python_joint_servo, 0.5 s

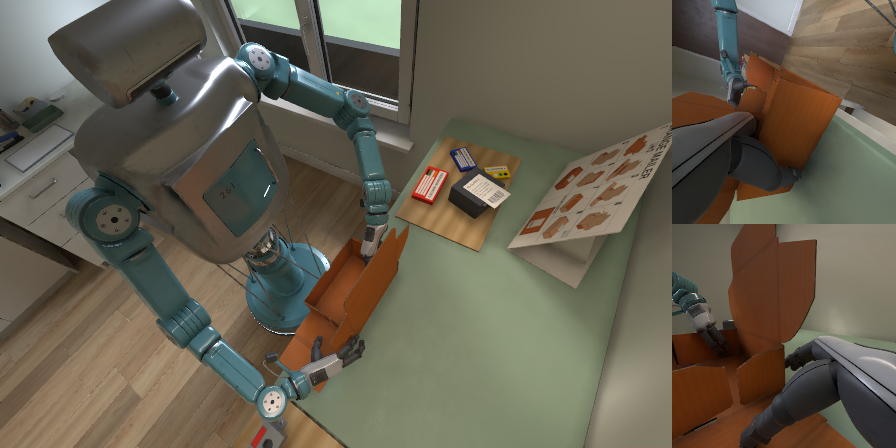R joints 20 19 -1 61 93 -70 -50, 471 -188 786, -14 75 -64, 86 41 30, 96, tips 24 -11 122, 21 97 126, 4 107 126. L joints 48 35 -73 90 65 -35 -61, 481 74 783, 46 -5 -88, 12 99 1, 17, tips 18 -36 125, 24 -69 125, 4 -67 124. Torso joints 331. Base. Camera 655 -280 1638, -36 41 -84, 87 47 -15
right.servo_j([0.354, 0.332, -0.020, 1.065, 1.631, -1.215, -0.865])
right.gripper.move(0.096)
right.move_thumb(0.024, -0.011, 0.122)
right.move_index(0.021, 0.097, 0.126)
right.move_middle(0.004, 0.107, 0.126)
left.servo_j([0.831, 0.603, -1.270, 1.575, 1.129, -0.605, -1.063])
left.gripper.move(0.017)
left.move_thumb(0.018, -0.036, 0.125)
left.move_index(0.024, -0.069, 0.125)
left.move_middle(0.004, -0.067, 0.124)
torso.move(0.331)
base.move(0.000, 0.000, 0.000)

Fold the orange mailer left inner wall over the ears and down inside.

right.servo_j([0.349, 0.320, -0.011, 1.044, 1.642, -1.212, -0.911])
right.gripper.move(0.083)
right.move_thumb(0.013, -0.007, 0.123)
right.move_index(0.021, 0.093, 0.127)
right.move_middle(0.004, 0.107, 0.125)
left.servo_j([0.832, 0.600, -1.270, 1.574, 1.130, -0.605, -1.061])
left.gripper.move(0.000)
left.move_thumb(0.016, -0.060, 0.117)
left.move_index(0.023, -0.057, 0.122)
left.move_middle(0.004, -0.061, 0.122)
